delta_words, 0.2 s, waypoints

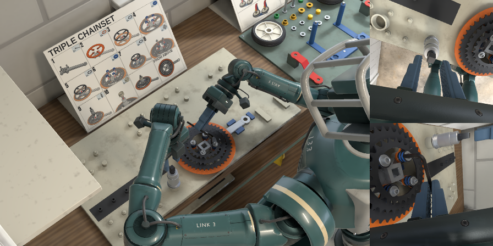R -6 1242 880, -60 48 -64, -33 -88 -36, 4. L -87 1192 727, 0 100 0, 69 0 73, 30. Base. Camera 1347, -3 81 58, 100 4 0

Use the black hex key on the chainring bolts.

R left 22 down 1 near 19 ccw 9 close 4 L right 0 tipaway 0 B499500500
